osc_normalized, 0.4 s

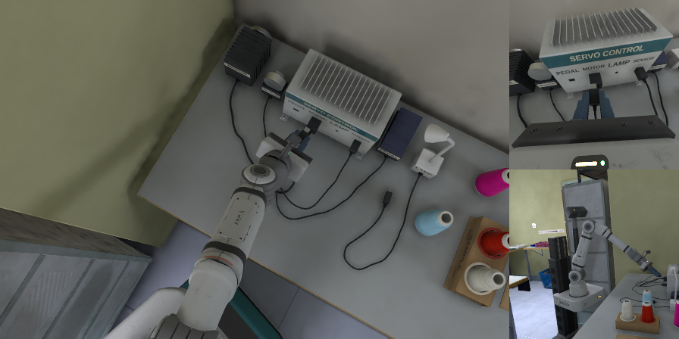R 625 240 95, 76 16 -63, 22 -97 2, 18. Base. Camera 343 83 1120, 14 17 -98, 74 -67 0

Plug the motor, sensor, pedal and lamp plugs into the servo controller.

[0.010, 0.255, -0.085, 0.004, -0.010, 0.151, 1.00, 0.000, 0.000, 0.000]
